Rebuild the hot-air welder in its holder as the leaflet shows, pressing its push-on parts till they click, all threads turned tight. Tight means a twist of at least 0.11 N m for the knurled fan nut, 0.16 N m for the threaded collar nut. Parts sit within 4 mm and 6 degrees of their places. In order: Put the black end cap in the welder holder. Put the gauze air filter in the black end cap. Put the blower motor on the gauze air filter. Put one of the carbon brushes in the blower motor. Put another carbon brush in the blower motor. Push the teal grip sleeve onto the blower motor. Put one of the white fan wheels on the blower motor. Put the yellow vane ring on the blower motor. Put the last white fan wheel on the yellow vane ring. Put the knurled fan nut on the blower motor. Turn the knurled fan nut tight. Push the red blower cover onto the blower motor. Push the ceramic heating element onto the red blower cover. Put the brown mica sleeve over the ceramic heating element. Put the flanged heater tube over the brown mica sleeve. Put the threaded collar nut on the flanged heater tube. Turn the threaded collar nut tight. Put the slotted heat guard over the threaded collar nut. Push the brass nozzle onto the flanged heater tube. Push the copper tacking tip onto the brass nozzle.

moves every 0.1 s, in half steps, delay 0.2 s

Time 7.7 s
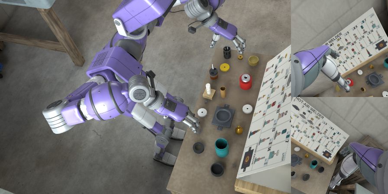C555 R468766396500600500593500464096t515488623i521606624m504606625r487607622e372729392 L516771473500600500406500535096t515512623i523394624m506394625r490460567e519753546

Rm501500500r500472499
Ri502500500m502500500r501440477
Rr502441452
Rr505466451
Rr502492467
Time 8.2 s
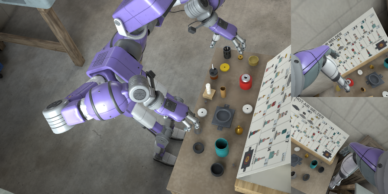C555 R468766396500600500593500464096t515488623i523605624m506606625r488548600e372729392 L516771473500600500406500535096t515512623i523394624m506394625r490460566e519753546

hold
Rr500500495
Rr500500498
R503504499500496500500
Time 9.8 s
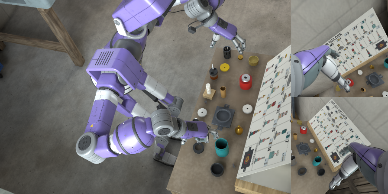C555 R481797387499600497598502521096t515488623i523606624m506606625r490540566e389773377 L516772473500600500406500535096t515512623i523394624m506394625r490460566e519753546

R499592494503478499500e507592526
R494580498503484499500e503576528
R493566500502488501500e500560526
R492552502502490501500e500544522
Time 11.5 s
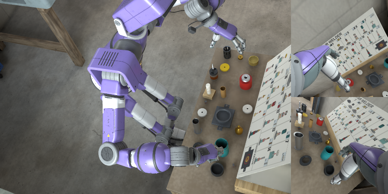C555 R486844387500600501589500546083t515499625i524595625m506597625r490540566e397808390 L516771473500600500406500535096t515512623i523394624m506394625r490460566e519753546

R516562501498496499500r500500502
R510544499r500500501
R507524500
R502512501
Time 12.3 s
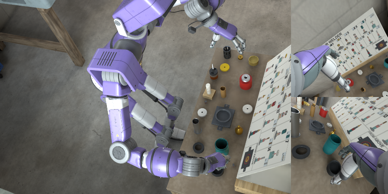C555 R491863387501600500587499549083t515498624i524596626m506596625r490540566e401815395 L516771473500600500406500535096t515512623i523394624m506394625r490460566e519753546

hold
R500518500t500506500i500496500m500495500
R500536500503500499500
R502536501i500496500m500495500
R500522500500500500500t500505500i500496500m501495500
R500510500t500505500i500496500m501495500
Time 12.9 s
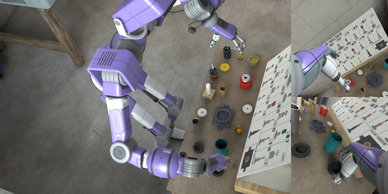C555 R491868387501600502587498549074t515503624i524593626m506591625r490540566e402816396 L516772473500600500406500535096t515512623i523394624m506394625r490460566e519754546

R500504500t500505500i500496500m500495500
Rt500505500i500496500m500495500
Rt500505500i500496500m500495500
Rt500505500i500496500m500495500
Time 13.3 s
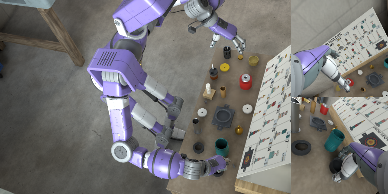C555 R491870387501600501587498549064t515508624i524588626m506586625r490540566e403817397 L516771473500600500406500535096t515512623i523394624m506394625r490460566e519753546

Rt500504500i500496500m500495500
Rt500504500i500496500m500495500
Rt500499500i500496500m500500499
Ri500495500m500501500
Ri500495500
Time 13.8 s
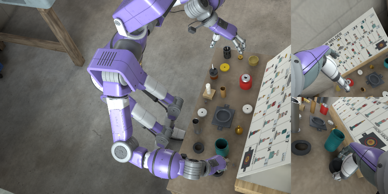C555 R491870387501600501587498549054t515512624i524581626m506581626r490540566e403817397 L516771473500600500406500535096t515512623i523394624m506394625r490460566e519753546

Ri500499500
Rt500509499i500497499m500496499r500500499
Rt501518498i499494499m500492498r500500497
Rt501524497i499490499m500489498
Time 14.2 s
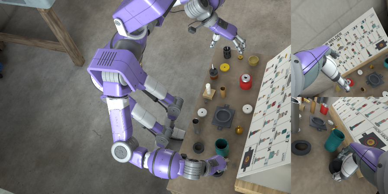C555 R491870387501600501587498549054t515511624i524579626m506581625r490540566e403817397 L516771473500600500406500535096t515512623i523394624m506394625r490460566e519754546

Rt502522497i499489499r500500497
Rt502522497i499487499m499488498r500500497
R500498500i499487498
R500482500r500500497
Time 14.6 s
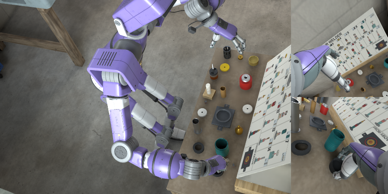C555 R491870387501600501587498549051t515514624i524579626m506580625r490541562e403817397 L516771473500600500406500535096t515512623i523394624m506394625r490460566e519754546

R501462503500498500500r500501497
R502434508500496500500
R504414517500492500500t501523496m500490498r500501497
R508406536500490500500
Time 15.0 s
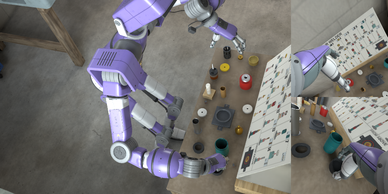C555 R492862388501600501587498550050t515513625i524578625m506579625r490541558e402814394 L516772473500600500406500535096t515512623i523394624m506394625r490460566e519754546

R513410558502488501500
R517430585502486501500r500501499
R521456604500484500500
R524484611500484500500e540526523
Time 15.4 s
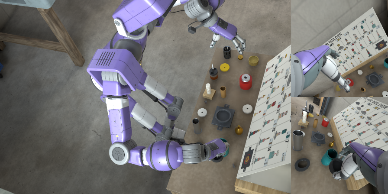C555 R494843400501600501582498558050t515513624i524578625m506579625r490542556e404810391 L516771473500600500406500535096t515512623i523394624m506394625r490460566e519753546

R525502616503484499500
R525516616503484499500
R524524615500484500500
R525530613500486500500
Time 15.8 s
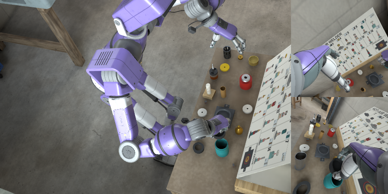C555 R500843425501600501574498567050t515513624i524578625m506579625r490543556e414817397 L516772473500600500406500535096t515512623i523394624m506394625r490460566e519753546

R523534605501486498500
R519540588501490498500
R515544569501492498500
R510538544
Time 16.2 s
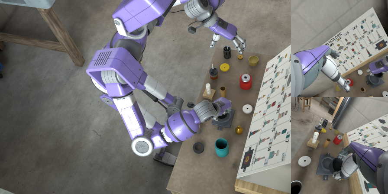C555 R504850447501600501567499574050t515513624i524578625m506579625r490543556e423823407 L516771473500600500406500535096t515512623i523394624m506394625r490460566e519753546

R503530521500498500500
R502520508500498500500
R501510503
R500504500
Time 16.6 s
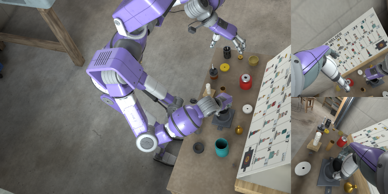C555 R506857454501600501565498576050t515513624i524578625m506579625r490543556e424826411 L516771473500600500406500535096t515512623i523394624m506394625r490460566e519753546

R500502500
hold
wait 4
R500516500
R500532500501500498500
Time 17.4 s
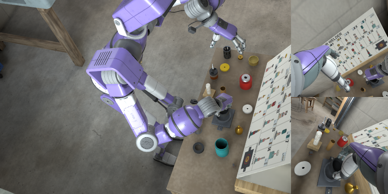C555 R506858454501600501565498576050t515513624i524578625m506579625r490543556e424826411 L516771473500600500406500535096t515512623i523394624m506394625r490460566e519753546

R500534500
R500526500
R500518500
R500514500
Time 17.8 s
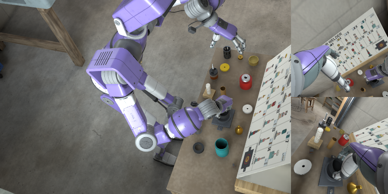C555 R506864454502600502565497576050t515513624i524578625m506579625r490543556e422827412 L516771473500600500406500535096t515512623i523394624m506394625r490460566e519753546

hold
hold
hold
R498500499
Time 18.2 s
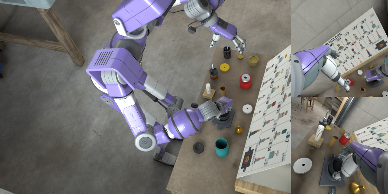C555 R506865454502600502565497576050t515513624i524577625m506579625r490543556e422828412 L516771473500600500406500535096t515512623i523394624m506394625r490460566e519753546

R498496499
R498496499t503524496i498489499m500490498
R499498497
R499504497
R500510500
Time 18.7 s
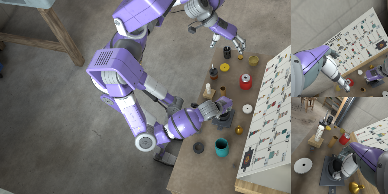C555 R506865454502600502565497576051t516513624i523578626m506579625r490543556e422827412 L516771473500600500406500535096t515512623i523394624m506394625r490460566e519753546

hold
hold
hold
R499500502t501524496i499489498
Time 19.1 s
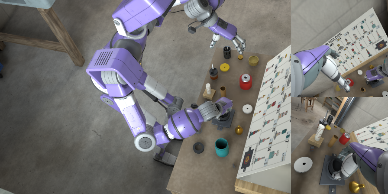C555 R506865453502600502565497576050t516513625i523578626m506579625r490543556e421828412 L516771473500600500406500535096t515512623i523394624m506394625r490460566e519753546

R499494502
hold
R500498500
R499504497
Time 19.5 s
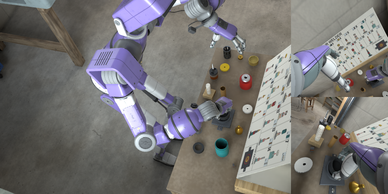C555 R506865454502600502565497576050t516513625i523578625m506579625r490543556e421827412 L516772473500600500406500535096t515512623i523394624m506394625r490460566e519753546

R499508497
R500508500
Rt500523496
hold
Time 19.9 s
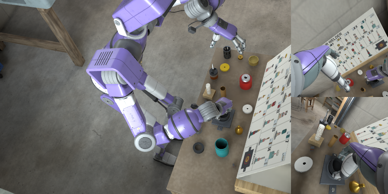C555 R506866453502600502565497576050t516513625i523578625m506579625r490543556e421827412 L516771473500600500406500535096t515512623i523394624m506394625r490460566e519753546

hold
R499486502
R499472502
R502466501
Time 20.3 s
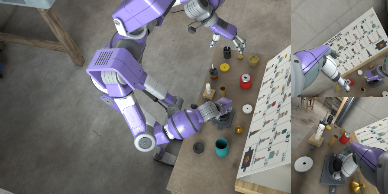C555 R505865453502600502565497576050t515513624i523578625m506579625r490543556e421827412 L516772473500600500406500535096t515512623i523394624m506394625r490460566e519753546

R502470501
R501480498
R501490498
R500496500
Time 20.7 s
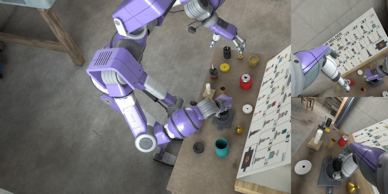C555 R506859453502600502565497576050t515513624i523578625m506579625r490543556e423826410 L516771473500600500406500535096t515512623i523394624m506394625r490460566e519753546

hold
hold
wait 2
R499516502e495508508
R498530503e491512513
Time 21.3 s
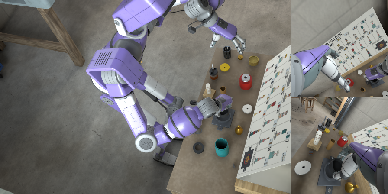C555 R506858453502600502565497576050t515513624i523578625m506579625r490543556e423826410 L516771473500600500406500535096t515512623i523394624m506394625r490460566e519753546

R498530503
R499522502
R500518500
R500514500
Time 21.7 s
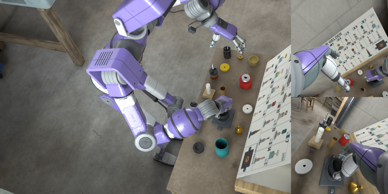C555 R505864454502600502565497576050t515513624i523578625m506579625r490543556e421828412 L516771473500600500406500535096t515512623i523394624m506394625r490460566e519753546

R500508500
hold
hold
R499498502
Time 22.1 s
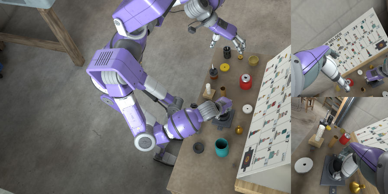C555 R505865454502600502565497576050t514513624i523578625m506579625r490543556e421828413 L516771473500600500406500535096t515512623i523394624m506394625r490460566e519753546

R499494502
R499494497
R500498496
R499504497
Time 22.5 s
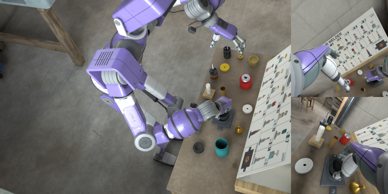C555 R505865454502600502565497576050t514513624i523578625m506579625r490543556e421828412 L516772473500600500406500535096t515512623i523394624m506394625r490460566e519753546

R500510500
hold
hold
R499502502
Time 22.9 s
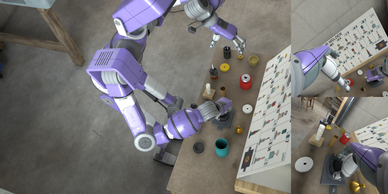C555 R505866453502600502565497576050t514513624i523578625m506579625r490543556e421828412 L516771473500600500406500535096t515512623i523394624m506394625r490460566e519753546

hold
Rt503524496
R500504500
R500506500
hold
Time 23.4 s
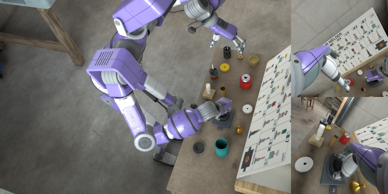C555 R505866453502600502565497576050t514513624i523578625m506579625r490543556e421828412 L516771473500600500406500535096t515512623i523394624m506394625r490460566e519753546

hold
R499496502
R499490502
hold
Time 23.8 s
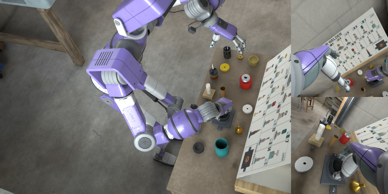C555 R505866453502600502565497576050t515513624i523578625m506579625r490543556e421828412 L516772473500600500406500535096t515512623i523394624m506394625r490460566e519753546

hold
R501504498
R501508498
R500508500
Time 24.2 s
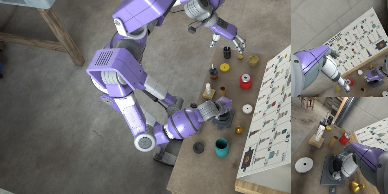C555 R505865453502600502565497576050t515513624i523578625m506579625r490543556e421828412 L516771473500600500406500535096t515512623i523394624m506394625r490460566e519753546

hold
hold
hold
R499504502
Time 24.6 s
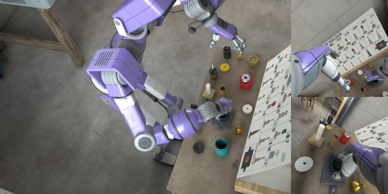C555 R505866453502600502565497576050t515513624i523578625m506579625r490543556e421828412 L516771473500600500406500535096t515512623i523394624m506394625r490460566e519753546

hold
hold
R499488502
R499472502
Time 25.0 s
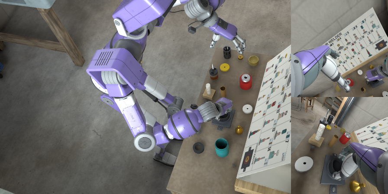C555 R505866453502600502565497576050t515513624i523578625m506579625r490543556e421828412 L516771473500600500406500535096t515512623i523394624m506394625r490460566e519753546

R501464498
R501468498
R500478500
R500488500
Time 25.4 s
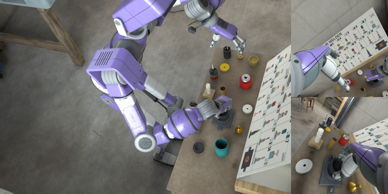C555 R505860453502600502565497576050t515513624i523578625m506579625r490543556e422827411 L516771473500600500406500535096t515512623i523394624m506394625r490460566e519753546

hold
hold
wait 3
R505514503498500499500
R507530507
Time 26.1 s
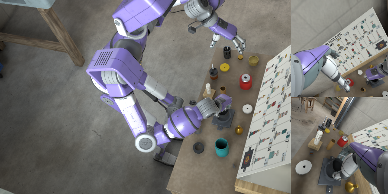C555 R505858453502600502565497576050t515513624i523578625m506579625r490543556e422827411 L516771473500600500406500535096t515512623i523394624m506394625r490460566e519753546

R506532506
R503524502501500498500
R500518500
R500514500
